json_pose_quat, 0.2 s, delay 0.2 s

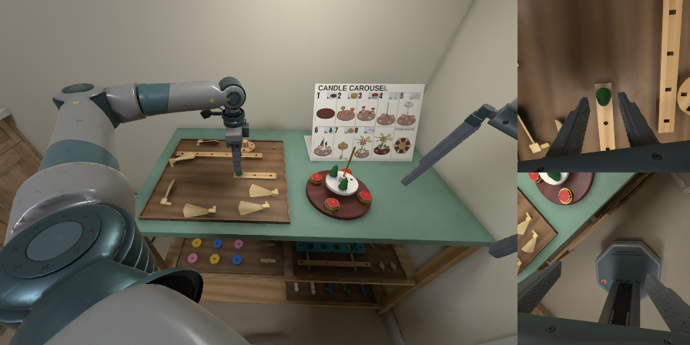R 453 -45 310, -10 25 -96, -20 -95 -22, 128. L 509 482 73, 0 0 -100, 74 67 0, 44. Base. Head 40 43. Camera 118 55 567, 56 47 -68, 64 -77 0
{"right": {"position": [0.453, -0.045, 0.310], "rotation": [0.119, -0.986, 0.093, 0.063], "gripper": 0.128}, "left": {"position": [0.509, 0.482, 0.073], "rotation": [0.000, -0.404, -0.915, 0.001], "gripper": 0.044}, "base": [0.000, 0.000, 0.000], "head": [0.698, 0.749]}

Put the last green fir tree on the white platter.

{"right": {"position": [0.453, -0.044, 0.310]}, "left": {"position": [0.509, 0.482, 0.032], "rotation": [-0.001, -0.404, -0.915, -0.002]}}
